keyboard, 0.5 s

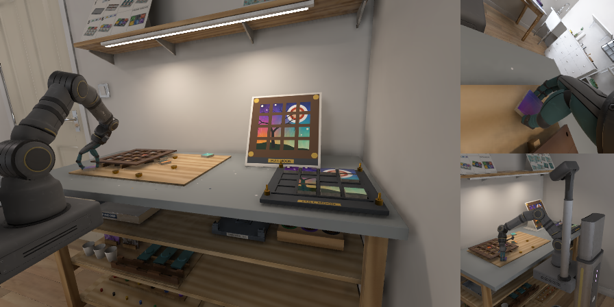R -651 245 997, 0 100 0, -96 0 -29, 44, tips 13 11 104, 18 67 105, 3 68 105. Base. Camera 273, -1 22 98, 100 6 0

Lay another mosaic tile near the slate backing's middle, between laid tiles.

> d88 r44 w14 e34 x15 middle 0 -2 0
